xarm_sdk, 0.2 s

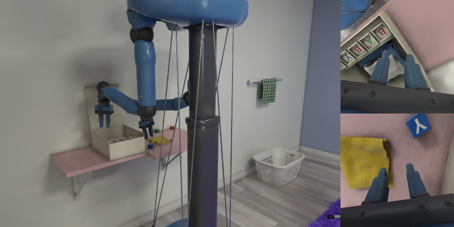R 412 -1 61, 1 -18 -98, -8 98 -18, 35. L 385 318 199, 9 0 -100, 70 71 6, 30. Base. Camera -949 846 556, 78 -59 -21, -61 -79 -1
right.set_servo_cartesian([412.3, -1.5, 60.7, -169.7, -0.4, -175.2])
right.set_gripper_position(314)
left.set_servo_cartesian([385.3, 317.8, 198.9, 176.4, 3.5, 135.1])
left.set_gripper_position(269)
base.move(0.0, 0.0, 0.0)

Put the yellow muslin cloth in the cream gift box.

right.set_servo_cartesian([409.7, -3.8, 68.0, -171.3, -0.9, -171.2])
left.set_servo_cartesian([385.3, 317.8, 198.9, 176.3, 3.5, 135.1])
